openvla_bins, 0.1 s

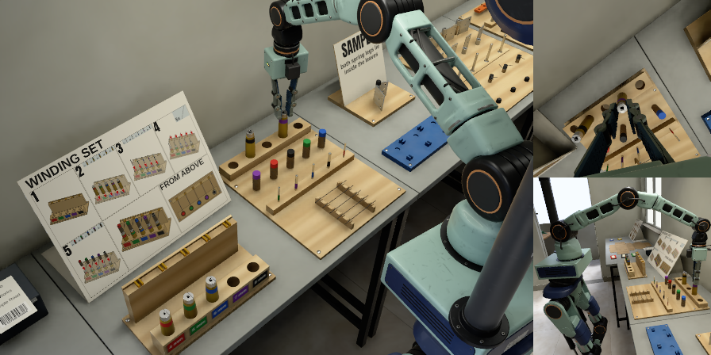R 45 -180 1526, -1 71 70, 92 -27 29, 19. Base. Camera 1049, 1 -72 -70

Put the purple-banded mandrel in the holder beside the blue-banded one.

128 124 124 128 128 128 0 128 128 128
